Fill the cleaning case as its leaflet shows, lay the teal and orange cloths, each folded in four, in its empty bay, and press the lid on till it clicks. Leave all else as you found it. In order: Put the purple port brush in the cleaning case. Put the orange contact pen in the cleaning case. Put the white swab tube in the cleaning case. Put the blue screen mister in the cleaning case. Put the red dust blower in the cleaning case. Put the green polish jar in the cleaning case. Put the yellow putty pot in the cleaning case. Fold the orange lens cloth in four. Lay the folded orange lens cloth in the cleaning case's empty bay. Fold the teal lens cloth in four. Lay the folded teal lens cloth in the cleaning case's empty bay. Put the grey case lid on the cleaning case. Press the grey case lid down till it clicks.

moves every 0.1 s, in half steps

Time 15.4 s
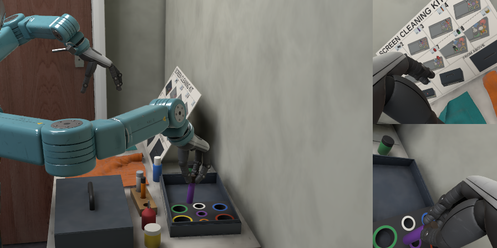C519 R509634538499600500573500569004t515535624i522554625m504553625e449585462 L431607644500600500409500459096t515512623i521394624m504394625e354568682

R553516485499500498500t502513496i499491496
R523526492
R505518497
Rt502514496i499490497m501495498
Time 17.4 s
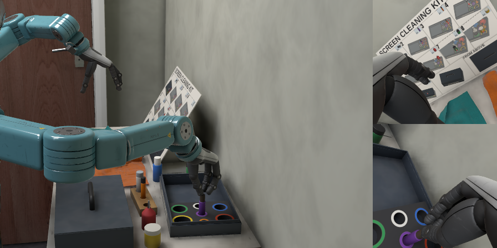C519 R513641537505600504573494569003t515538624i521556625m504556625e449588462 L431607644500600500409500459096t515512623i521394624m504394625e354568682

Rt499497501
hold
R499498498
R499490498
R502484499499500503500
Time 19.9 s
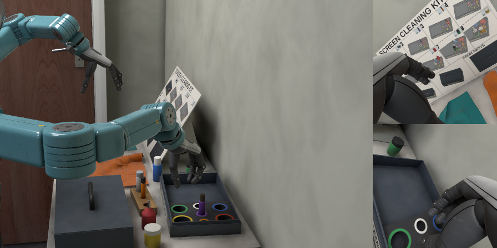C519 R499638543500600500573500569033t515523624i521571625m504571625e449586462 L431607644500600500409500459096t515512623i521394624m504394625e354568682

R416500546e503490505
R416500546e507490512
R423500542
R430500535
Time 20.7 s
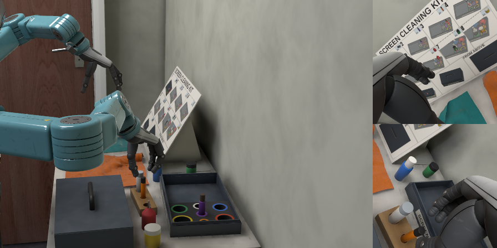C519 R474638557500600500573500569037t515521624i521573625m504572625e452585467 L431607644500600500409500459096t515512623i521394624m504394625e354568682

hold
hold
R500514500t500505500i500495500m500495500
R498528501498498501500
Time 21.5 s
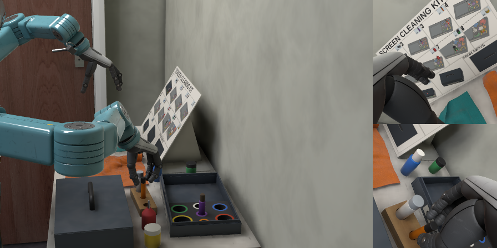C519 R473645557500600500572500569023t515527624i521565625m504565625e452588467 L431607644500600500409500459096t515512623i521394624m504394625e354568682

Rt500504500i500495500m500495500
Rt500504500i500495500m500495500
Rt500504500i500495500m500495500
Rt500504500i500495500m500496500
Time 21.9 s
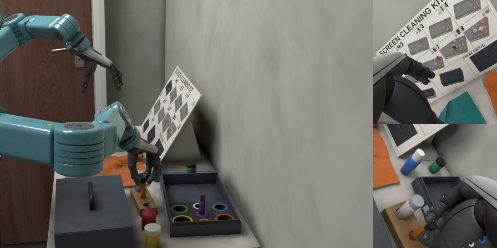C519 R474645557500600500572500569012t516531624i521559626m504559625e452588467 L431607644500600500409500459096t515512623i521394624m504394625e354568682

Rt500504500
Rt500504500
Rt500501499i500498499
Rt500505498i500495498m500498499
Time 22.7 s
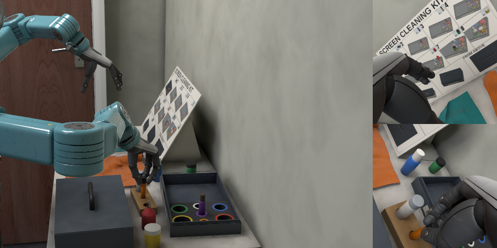C519 R474645557500600500572500569004t515536623i521554624m504556625e452588467 L431607644500600500409500459096t515512623i521394624m504394625e354568682

R500496500t501510497
R500482500
R503464496m501496498
R518448488t501510497e492472489
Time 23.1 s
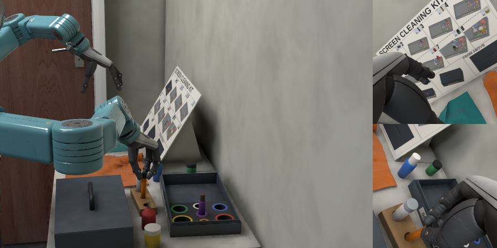C519 R474640556500600500572500569004t515536624i521554625m504556625e452586467 L431607644500600500409500459096t515512623i521394624m504394625e354568682

R536444474i500493498
R559462457t501511496
R576484443m500495498
R586498436t501512496i499493497
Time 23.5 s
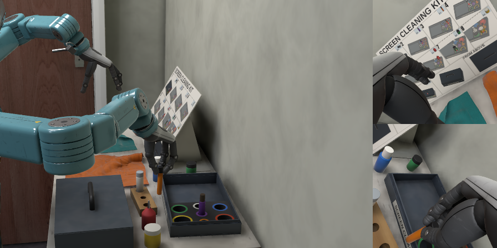C519 R487633547500600500572500569003t515536623i522553625m504556625e448584461 L431607644500600500409500459096t515512623i521394624m504394625e354568682

R588502436t501512496m500494498
R588502436
R587500437i499493497
R581502440e501498502
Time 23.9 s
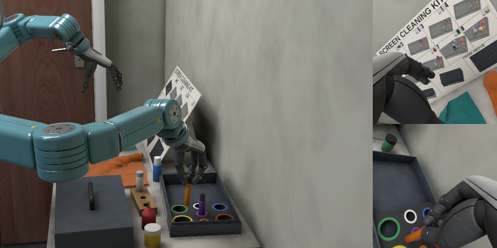C519 R506634533499600500572500569003t515536623i521553625m503555625e446586458 L431607644500600500409500459096t515512623i521394624m504394625e354568682

R573504445
R547516465
R519526485
R505520497
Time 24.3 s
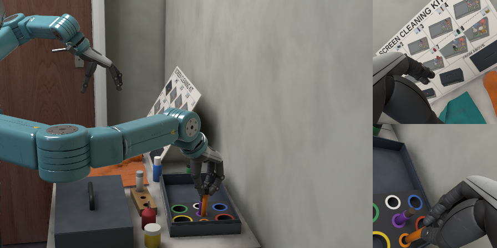C519 R514637527500600500572500569003t515536623i521553625m503555625e447587459 L432607644500600500409500459096t515512623i521394624m504394625e354568682

hold
hold
hold
R498502501
R497508499501500497500
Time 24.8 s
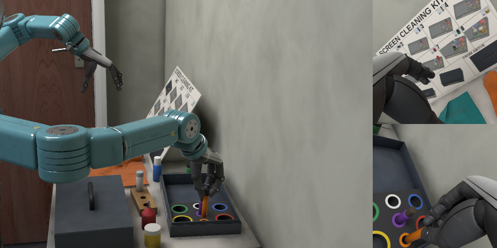C519 R514638527500600500572500569003t515536623i521553625m503555625e447587459 L431607644500600500409500459096t515512623i521394624m504394625e354568682

R497512499503500494500
R498512501
R498512501501500497500
R500510500m501494497
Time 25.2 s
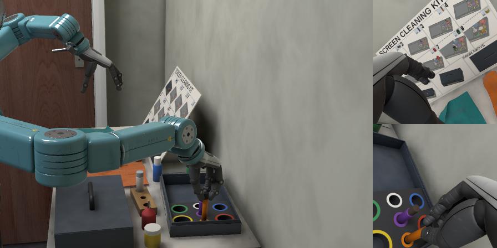C519 R514640527503600501572497569003t515536623i521553625m503555625e446588457 L431607644500600500409500459096t515512623i521394624m504394625e354568682

R500512500
R500512500
R500512500
R500512500
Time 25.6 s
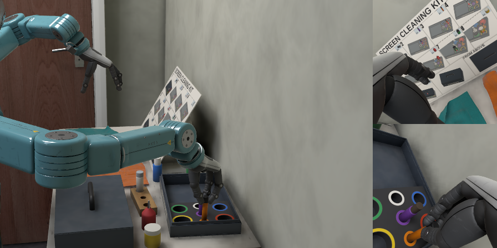C519 R514643527503600501572497569003t515536623i521553625m504555625e446589457 L431607644500600500409500459096t515512623i521394624m504394625e354568682

R500512500
R500512500
R500512500
R500512500
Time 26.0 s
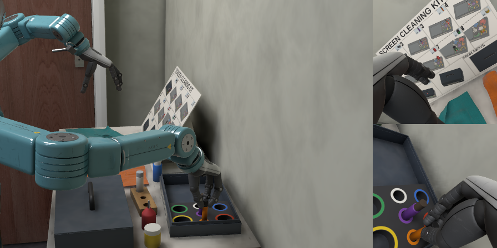C519 R514645527503600501572497569003t515536623i521553625m504555625e446590458 L431607644500600500409500459096t515512623i521394624m504394625e354568682

R499512498
R499512498
R500500500
hold
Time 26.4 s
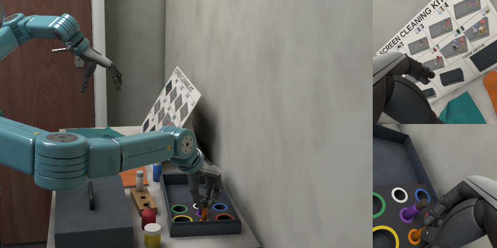C519 R514646527503600501572497569003t516536623i521553625m504555625e446590458 L431607644500600500409500459096t515512623i521394624m504394625e353568682

hold
hold
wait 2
Rt502511497i499494498
R499500498t501505499i500497499m500497499
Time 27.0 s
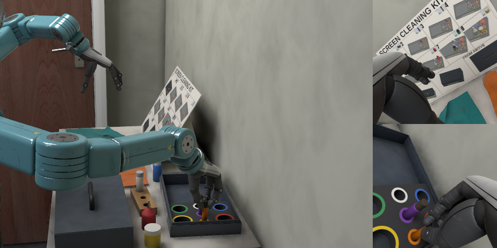C519 R514646527503600501572497569003t516536624i521553625m504555625e446590458 L431607644500600500409500459096t515512623i521394624m504394625e354568682

Rt499500500i500500499m500501500
Rt500499500i500501500
Rt500499500i500502500m500502500
Rt500498500i500502500m500502500
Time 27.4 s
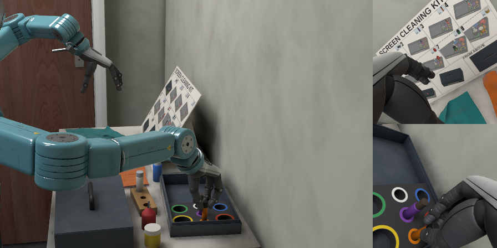C519 R514646527503600501572497569007t516534624i521555625m504557625e446590457 L431607644500600500409500459096t515512623i521394624m504394625e354568682

Rt500496500i500504500m500504500
Rt500490500i500513500m500512500
Rt500485500i500518501m500516500
Rt500486500i500517501m500515500
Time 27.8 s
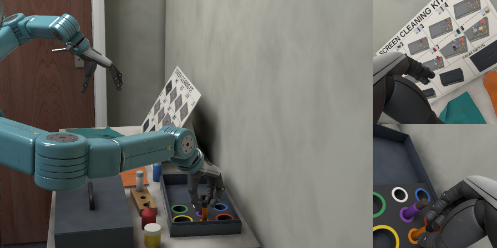C519 R514646527503600501572497569021t516528624i521563625m504565625e446590457 L431607644500600500409500459096t515512623i521394624m504394625e354568682

Rt500492500
hold
hold
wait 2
R500490500
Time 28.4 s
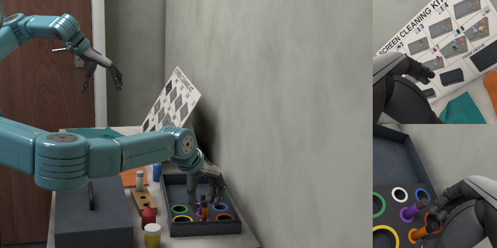C519 R514646527503600501572497569044t515517624i521576626m504577625e446590457 L431607644500600500409500459096t515512623i521394624m504394625e354568682

R498474501
R488458511
R473452526
R453464544498500501500
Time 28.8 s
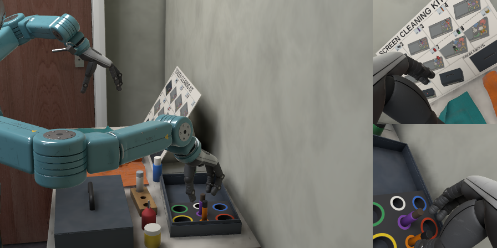C519 R511638530503600501572497569044t515517624i521576626m504577625e446588457 L431607644500600500409500459096t515512623i521394624m504394625e354568682

R437484559
R428496568499500503500
R426500569e513490520
R425502568e516488525
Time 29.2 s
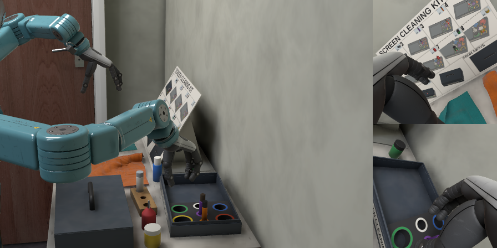C519 R497636543502600500572498569044t515517624i521576626m504577625e448586460 L431607644500600500409500459096t515512623i521394624m504394625e354568682

R425500568501502502500e519490531
R426500569500502504500e524494540
R426500569e526492548
R430502565
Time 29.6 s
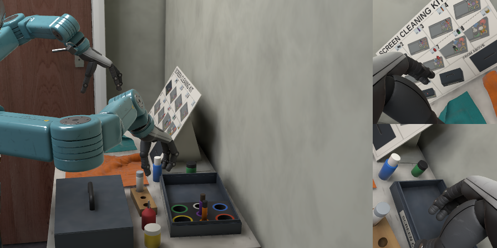C519 R481636557501600500573499568044t515517624i521576626m504577625e452584468 L431607644500600500409500459096t515512623i521394624m504394625e354568682

R437502559
R453506544
R470516525499500503500
R488516511
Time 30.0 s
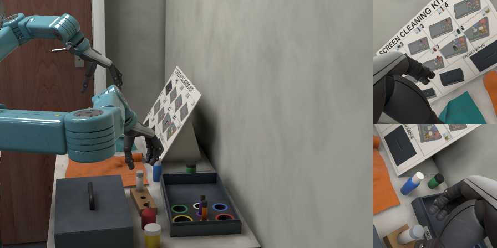C519 R470638567500600500573500568044t515517624i521576626m504577625e456585477 L431607644500600500409500459096t515512623i521394624m504394625e354568682

hold
R500502500
hold
Rt500502500i500498500m501499500
R500510500t500506500i500494500m501495500
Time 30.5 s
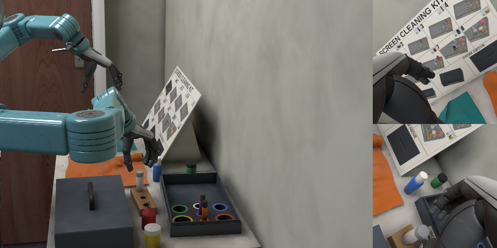C519 R470639567500600500573500568043t515518624i521575626m504576625e456585477 L431607644500600500409500459096t515512623i521394624m504394625e354568682

R500522500
R499530498i500494500m500495500
R499530498502498499500t500503500i500494500m500495500
R499520498t500503500i500494500m500495500
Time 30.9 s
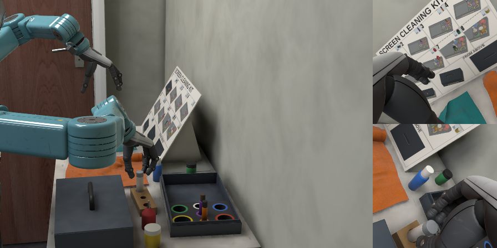C519 R470644567500600500573500569032t516523624i521568626m504571625e456588477 L431607644500600500409500459096t515512623i521394624m504394625e354568682

R500508500t500503500i500494500m500495500
R500502500t500503500i500494500m500495500
Rt500504500i500494500m500495500
Ri500493499m500495500
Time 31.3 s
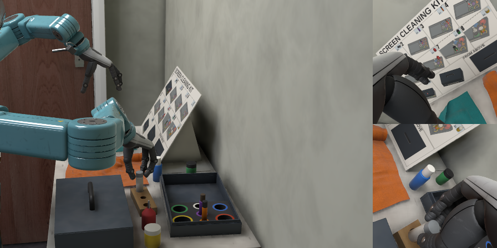C519 R470646567500600500572500569020t516527624i521560626m504563625e456589477 L431607644500600500409500459096t515512623i521394624m504394625e354568682

Rt499504500i500493499m500495500
Rt499504500i500494500m500495500
Rt500504500i500496500m500495500
Rt500502499i500499499m500499499
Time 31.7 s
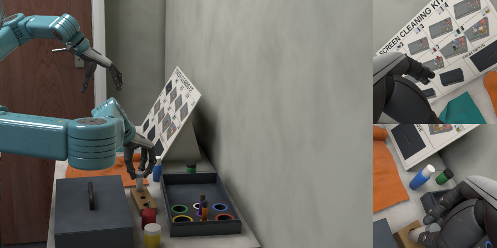C519 R470645567500600500572500569013t515529625i521555626m504560626e456589477 L431607644500600500409500459096t515512623i521394624m504394625e354568682

Rt501509497i499496497m500498498
Rt501516495i499492496m500496497
Rt502518494i499490496m500494497
Rt501515495i499493497m500493497
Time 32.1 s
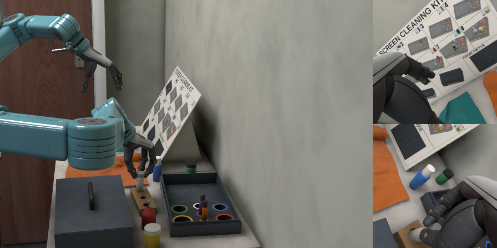C519 R470646567500600500572500569003t517537622i521549623m504560625e456589477 L431607644500600500409500459096t515512623i521394624m504394625e354568682

Rt500508498i500497499
Rt499500501i500501501m500499501
hold
Ri500498500m500501501
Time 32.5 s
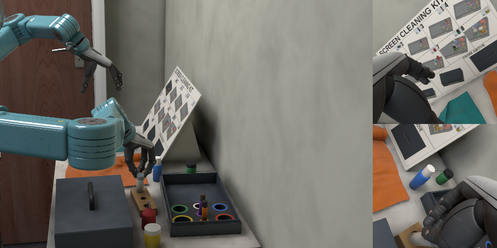C519 R470645567500600500572500569000t516538623i521551624m504556624e456589477 L431607644500600500409500459096t515512623i521394624m504394625e354568682

Rt500503500i500497500m500498500
Rt499499502i500501502m500498501
Rt499500501i500500501m500497501
Rt500502501m500501500
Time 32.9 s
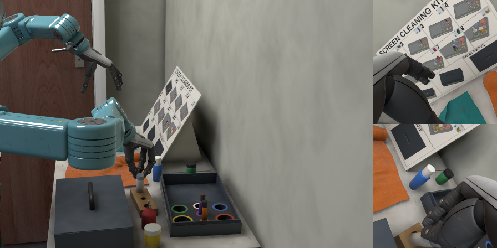C519 R470645567500600500572500569000t515538624i521551625m504554625e456589477 L431607644500600500409500459096t515512623i521394624m504394625e354568682

Rt500504500
Rt500499500i500505500m500503500
Rt500493500i500511500m500507500
Rt500487500i500516500m500512500
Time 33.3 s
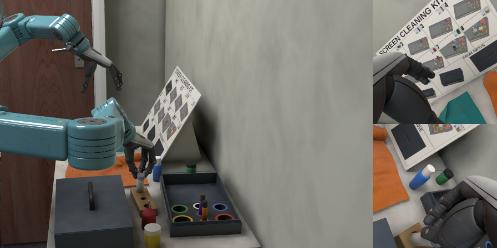C519 R470645567500600500572500569008t515535624i521557625m504559625e456589477 L431607644500600500409500459096t515512623i521394624m504394625e354568682

Rt500483500i500519500m500516500
Rt500485500i500515500m500514500
hold
hold
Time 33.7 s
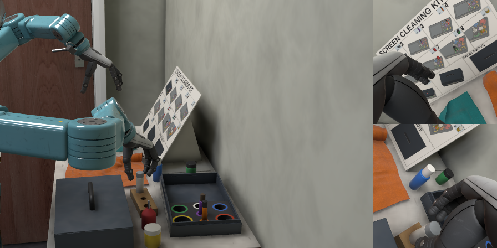C519 R470645567500600500572500569040t515519624i521575625m504575625e456589477 L431607644500600500409500459096t515512623i521394624m504394625e354568682

hold
hold
hold
hold
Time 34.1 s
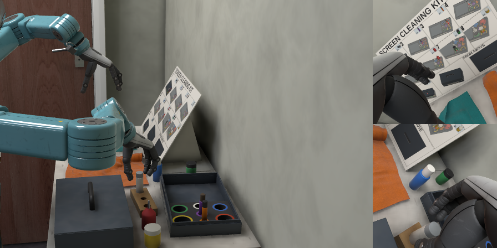C519 R470645567500600500572500569042t515518624i521575625m504575625e456589477 L431607644500600500409500459096t515512623i521394624m504394625e354568682

hold
hold
hold
hold
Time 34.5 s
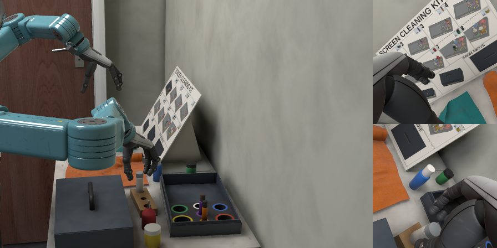C519 R470645567500600500572500569042t515518624i521575625m504575625e456589477 L431607644500600500409500459096t515512623i521394624m504394625e354568682

hold
hold
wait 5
R502500495t500506500i500495500m500496500
R503500489t500512500i500490500m500490500
